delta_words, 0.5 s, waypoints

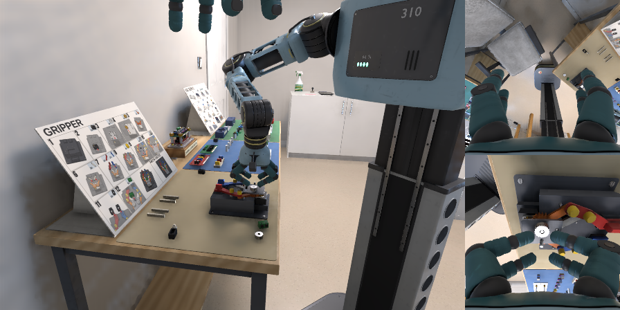R 63 338 701, 2 98 20, -99 -1 13, 19, tips 19 -17 109, 19 17 109, -19 17 109, -19 -17 109. L -17 -46 294, 0 100 0, -50 0 87, 112, tips 19 66 131, 19 -66 131, -19 -66 131, -19 66 131. Base. Camera 401, 0 33 94, 100 0 0

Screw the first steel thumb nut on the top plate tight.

R left 22 up 1 near 11 ccw 69 close 6t500505500i500495500m500495500r500505500 L right 0 tipaway 0 B500500500
